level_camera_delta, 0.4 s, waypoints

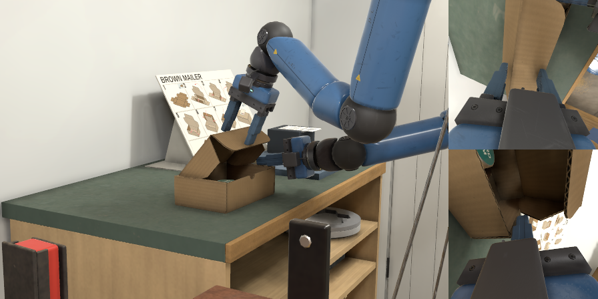R 96 294 1564, -83 18 54, -14 -98 11, 0. L 34 209 1449, -33 92 21, 78 39 -49, 55. Base. Camera 371, 0 17 99, 100 -1 0

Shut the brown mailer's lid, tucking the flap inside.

R505513498499499496500 L506534501491500486492 B500500500
